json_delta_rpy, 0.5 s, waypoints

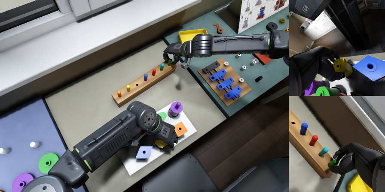R 598 -199 850, 0 0 -100, 97 26 0, 22, tips 12 22 105, 20 56 105, 5 56 105, -8 34 55, -18 33 50. L 326 37 860, 0 0 -100, 81 58 0, 39, tips 13 -14 104, 21 -66 105, 3 -65 105, -9 -36 47, -18 -35 43. Base. Camera 300 172 1535, 29 -24 -93, -54 -84 5

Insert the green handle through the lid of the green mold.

{"right": {"position": {"x": 0.9, "y": -0.2, "z": -0.5}, "grip": 0.00, "thumb": {"thumb_x": 0.0, "thumb_y": 9.6, "thumb_z": 0.1}, "index": {"index_x": 0.1, "index_y": -8.8, "index_z": 0.1}, "middle": {"middle_x": 0.0, "middle_y": -8.9, "middle_z": 0.1}, "ring": {"ring_x": 0.0, "ring_y": 0.0, "ring_z": 0.1}, "little": {"little_x": 0.1, "little_y": 0.0, "little_z": 0.1}}, "left": {"position": {"x": 0.2, "y": -0.5, "z": 3.0}, "rotation": {"roll": 0.1, "pitch": 0.0, "yaw": 0.0}, "grip": 0.54, "thumb": {"thumb_x": -0.3, "thumb_y": 2.9, "thumb_z": 0.0}, "index": {"index_x": 0.1, "index_y": -2.9, "index_z": 0.0}, "middle": {"middle_x": 0.1, "middle_y": -2.8, "middle_z": 0.2}, "ring": {"ring_x": -0.5, "ring_y": -0.4, "ring_z": 0.4}, "little": {"little_x": 0.5, "little_y": -0.1, "little_z": 0.5}}}
